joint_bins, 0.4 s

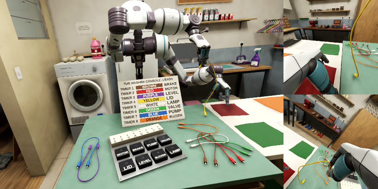R joints 130 -4 -93 97 74 -91 102, 565 322 365, -1 0 -100, 100 -1 -1, 0, tips 22 45 153, 25 71 155, 9 55 79. L joints 0 31 36 125 51 -74 32, 502 496 79, 24 -44 -87, -88 -48 0, 84, tips 21 14 152, 22 -128 153, 9 -54 93. Torso joints 509. Base. Camera 1442 -127 536, -93 8 -35, 11 99 -7

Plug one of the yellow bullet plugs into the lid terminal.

128 128 128 128 128 128 128 0 128 128 128 128 128 128 128 128 128 128 128 128 128 128 128 128 181 128 128 128 128 128 128 128 128 128 128 128 128 128
